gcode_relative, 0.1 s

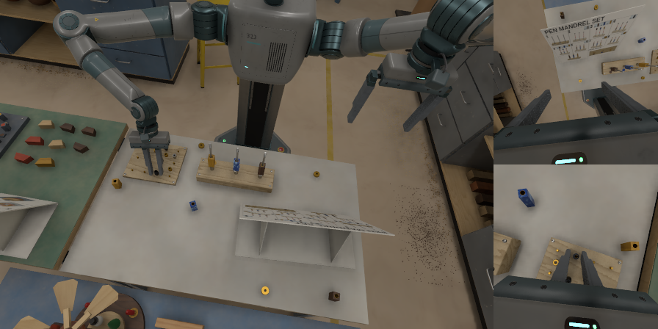R 542 -345 858, 38 7 -92, 18 -98 0, 26. L 524 307 1287, 0 0 -100, 0 -100 0, 128. Base. Camera 996 14 1756, -52 -2 -85, -15 99 7

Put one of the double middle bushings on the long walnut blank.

T1 G91 G1 X0.0 Y0.0 Z0.0 A0.0 B0.1 C0.0 S0.3
